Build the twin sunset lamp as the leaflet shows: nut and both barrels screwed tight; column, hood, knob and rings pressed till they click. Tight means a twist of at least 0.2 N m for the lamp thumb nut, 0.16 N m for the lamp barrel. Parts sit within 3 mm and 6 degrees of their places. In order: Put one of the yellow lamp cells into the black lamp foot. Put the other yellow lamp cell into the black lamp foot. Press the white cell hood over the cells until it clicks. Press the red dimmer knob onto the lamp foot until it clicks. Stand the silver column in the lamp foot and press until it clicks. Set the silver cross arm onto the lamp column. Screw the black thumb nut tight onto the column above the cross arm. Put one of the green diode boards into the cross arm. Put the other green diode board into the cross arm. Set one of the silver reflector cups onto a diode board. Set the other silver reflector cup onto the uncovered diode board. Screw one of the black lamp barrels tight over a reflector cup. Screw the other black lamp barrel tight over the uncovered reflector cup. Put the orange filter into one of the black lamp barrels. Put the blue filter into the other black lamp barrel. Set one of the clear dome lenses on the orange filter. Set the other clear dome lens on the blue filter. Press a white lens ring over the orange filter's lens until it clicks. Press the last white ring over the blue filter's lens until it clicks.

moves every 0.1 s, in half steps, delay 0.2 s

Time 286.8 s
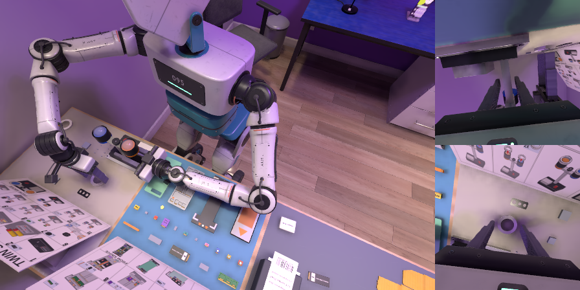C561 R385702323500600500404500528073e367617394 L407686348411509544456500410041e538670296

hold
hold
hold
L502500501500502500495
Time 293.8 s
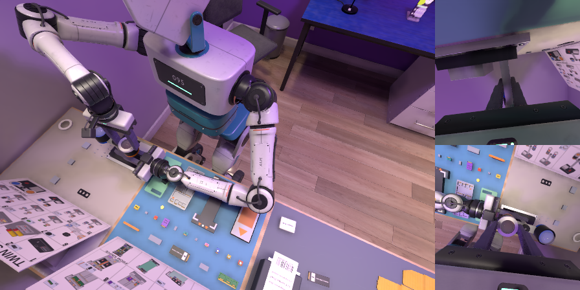C561 R425663339499600501404499528058e376591394 L407686348411508544456500410019e538671297

hold
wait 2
R500506500
R500514500498500499500
R500520500
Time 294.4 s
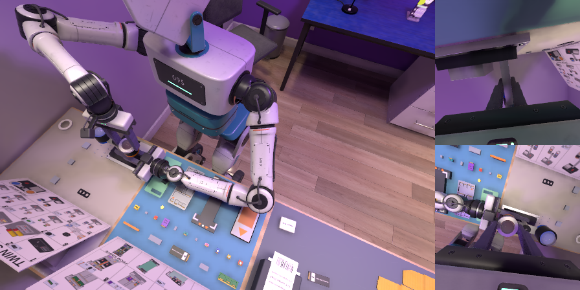C561 R426664339500600500404500528058e375592394 L407686348410508544456500410019e538671297

R500526500
R500528500
hold
hold
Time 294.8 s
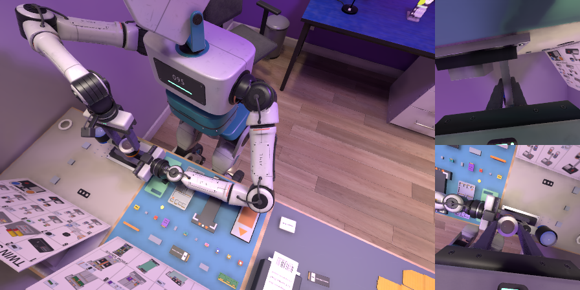C561 R426664339500600499404500528058e375592394 L407686348410508544456500410019e538671297

R500514500
R500502500
R500498500
R500494500501498498510
